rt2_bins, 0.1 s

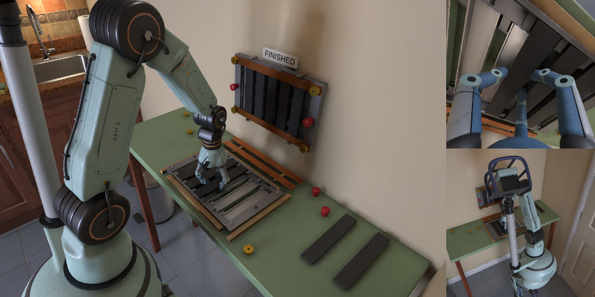R 346 63 25, 2 -2 -100, -2 100 -2, 40, tips 0 -33 147, 21 15 145, -21 15 145. Base. Camera -67 -503 677, 50 63 -59, 78 -63 -2

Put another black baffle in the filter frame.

0 128 128 128 128 128 128 208 128 123 128 129 130 128 125 131 129 128 128 128
